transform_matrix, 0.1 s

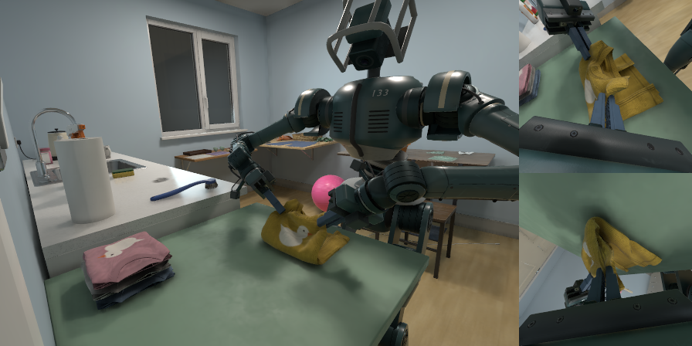R 409 -77 922, -1 79 -61, -73 -43 -54, 4. L 406 60 922, 1 -79 -61, -74 41 -53, 4. Base. Camera 897 369 1182, -66 -71 -23, -72 69 -5
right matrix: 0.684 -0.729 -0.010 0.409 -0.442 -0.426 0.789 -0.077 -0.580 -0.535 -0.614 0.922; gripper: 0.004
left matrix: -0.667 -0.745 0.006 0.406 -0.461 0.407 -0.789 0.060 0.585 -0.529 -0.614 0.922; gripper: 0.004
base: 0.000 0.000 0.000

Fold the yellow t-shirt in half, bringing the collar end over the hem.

right matrix: 0.573 -0.819 -0.011 0.420 -0.497 -0.358 0.790 -0.077 -0.651 -0.447 -0.613 0.929; gripper: 0.000
left matrix: -0.554 -0.832 0.005 0.417 -0.514 0.338 -0.788 0.061 0.655 -0.439 -0.615 0.928
